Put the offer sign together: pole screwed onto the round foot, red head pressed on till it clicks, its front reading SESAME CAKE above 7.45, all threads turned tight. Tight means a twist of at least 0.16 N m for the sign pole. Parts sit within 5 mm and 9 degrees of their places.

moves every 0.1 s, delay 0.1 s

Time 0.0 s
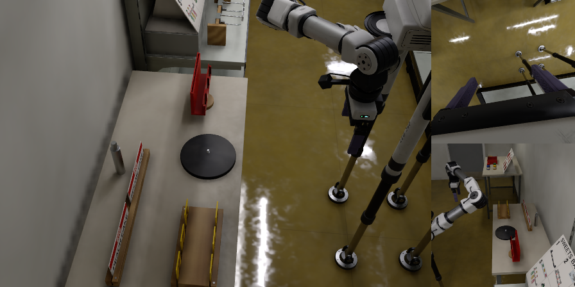C550 R587700429500600500509500600110e548667506

hold
R500498500
R500492500e500492500
R500484500e500484500
R500478500e500478500
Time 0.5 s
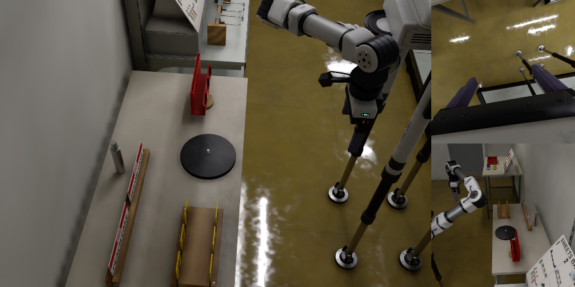C550 R587698429500600500509500600110e548666506

R500474500e501476499
R500474500e501476499
R501476500e501477500
R500479500e500479500
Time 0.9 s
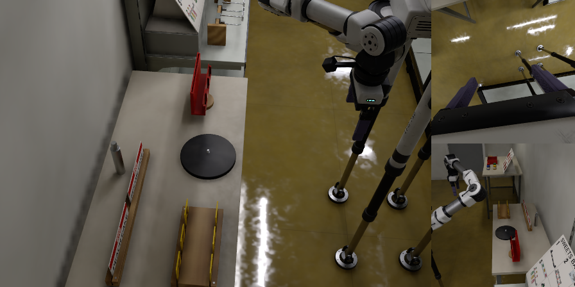C550 R587687429500600500509500600110e548656506

R500479500e500479500
R500480500e500479500
R500480500e500479500
R500481500e499480500
